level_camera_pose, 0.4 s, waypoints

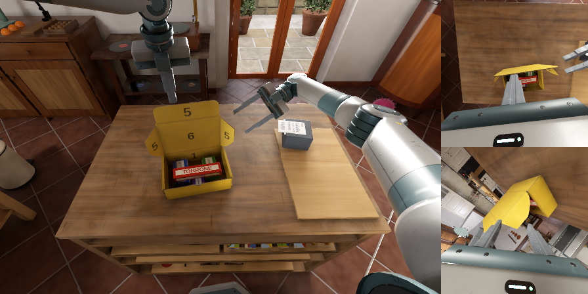R 79 487 549, -83 27 -49, 55 52 -65, 72. L -145 356 506, -3 99 13, 98 0 19, 0. Base. Head -9 49. Camera 687, 0 75 66, 100 0 0
R520622387417527451555552435072 L464589376497599513598500519000 B500500500 E500500

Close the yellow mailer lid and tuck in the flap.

R520624388413518453549549428071 L466589379497599514598500520000 E496497
